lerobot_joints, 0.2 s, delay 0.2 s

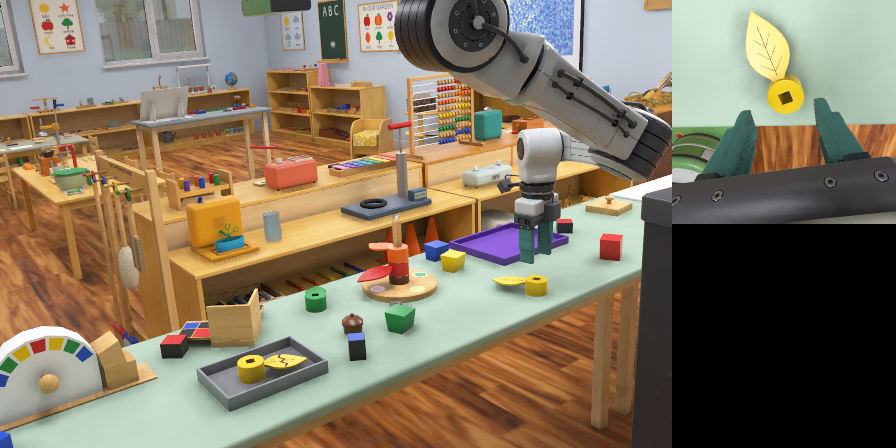R joints 99 59 -87 72 -121 83 -42, 622 -432 891, 0 0 -100, 27 -96 0, 58. Torso joints 565. Base. Camera -352 521 1368, 86 -43 -28, -47 -88 -7
{"j1.pos": 99.3, "j2.pos": 58.5, "j3.pos": -87.1, "j4.pos": 72.1, "j5.pos": -120.8, "j6.pos": 83.1, "j7.pos": -41.8, "grip.pos": 62, "t1.pos": 565.4, "forward.pos": 0.0, "left.pos": 0.0, "turn_left.pos": 0.0}

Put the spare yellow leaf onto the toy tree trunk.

{"j1.pos": 99.2, "j2.pos": 58.2, "j3.pos": -87.4, "j4.pos": 71.6, "j5.pos": -121.1, "j6.pos": 82.5, "j7.pos": -42.0, "grip.pos": 62, "t1.pos": 565.4, "forward.pos": 0.1, "left.pos": 0.1, "turn_left.pos": 0.0}
